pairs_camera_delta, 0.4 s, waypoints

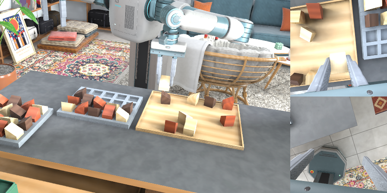R -432 -362 1391, -7 88 47, -77 -35 54, 128. L 79 -59 1164, -6 88 47, -97 -16 16, 39. Base. Camera 620, 7 -88 -47

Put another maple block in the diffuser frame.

R: position x=+0 y=+0 z=+0 rotation rx=+0.0 ry=+0.0 rz=+0.0 | L: position x=-166 y=-19 z=+10 rotation rx=-0.1 ry=-0.1 rz=+0.3 grip=-12 | base forward=+0 left=+0 turn_left=+0.0
